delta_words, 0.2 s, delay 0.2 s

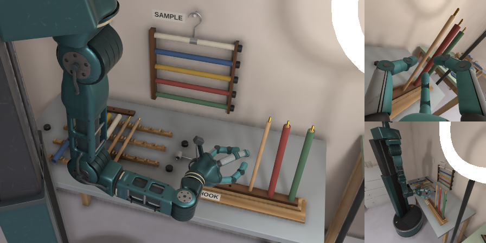R 186 831 833, 87 1 50, 50 1 -87, 37, tips 0 -27 153, 24 14 152, -23 13 153. Base. Camera 1759, 1 64 76, 100 -2 0

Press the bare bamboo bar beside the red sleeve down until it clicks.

R right 8 up 101 away 10 tipaway 0 open 1t500500500i500500500m500500500 B500500500
